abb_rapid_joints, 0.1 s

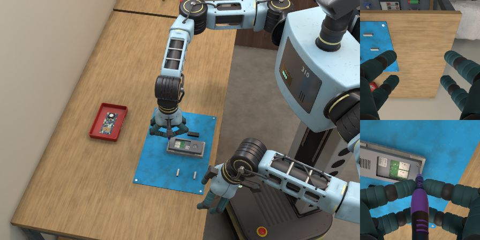R joints 90 24 -94 87 -91 86 -103, 501 -65 76, 1 -1 -100, 97 -24 1, 3, tips 18 -10 107, 19 9 107, -19 5 109, -19 -5 109. L joints 124 67 -116 118 96 -70 -69, 478 232 177, 31 -17 -94, 49 87 0, 58, tips 19 37 131, 19 -36 131, -19 -37 131, -19 36 131. Torso joints 656. Base. Camera 707 680 1135, -19 -59 -79, -95 31 0
T_ROB_R: MoveAbsJ [90.1,23.8,-94.4,86.6,-90.5,85.6,-103.1], vmax, fine, tool0;
T_ROB_R: g_MoveTo 2.9;
T_ROB_R: Set_thumb [18.2,-9.8,107.0];
T_ROB_R: Set_index [18.6,9.2,107.4];
T_ROB_R: Set_middle [-18.6,4.7,109.1];
T_ROB_R: Set_ring [-18.6,-4.6,109.3];
T_ROB_L: MoveAbsJ [123.6,66.9,-115.8,118.4,96.4,-69.6,-69.5], vmax, fine, tool0;
T_ROB_L: g_MoveTo 57.7;
T_ROB_L: Set_thumb [18.6,37.5,131.4];
T_ROB_L: Set_index [18.6,-36.4,131.0];
T_ROB_L: Set_middle [-18.6,-36.8,131.1];
T_ROB_L: Set_ring [-18.6,36.5,131.1];
Set_torso [656.5];
Set_base [0.0,0.0,0.0];

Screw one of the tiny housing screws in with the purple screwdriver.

T_ROB_R: MoveAbsJ [90.2,23.2,-94.8,87.7,-89.6,86.2,-61.5], vmax, fine, tool0;
T_ROB_R: g_MoveTo 0.0;
T_ROB_R: Set_thumb [17.4,0.2,99.3];
T_ROB_R: Set_index [25.6,-5.7,93.5];
T_ROB_R: Set_middle [-18.6,-12.7,91.8];
T_ROB_R: Set_ring [-18.6,12.6,91.9];
T_ROB_L: MoveAbsJ [123.7,66.8,-115.7,118.2,96.6,-69.8,-69.6], vmax, fine, tool0;
T_ROB_L: g_MoveTo 58.0;
T_ROB_L: Set_thumb [18.5,37.1,131.6];
T_ROB_L: Set_index [18.6,-36.8,131.1];
T_ROB_L: Set_middle [-18.6,-37.1,131.1];
T_ROB_L: Set_ring [-18.6,36.8,131.1];
Set_torso [655.1];
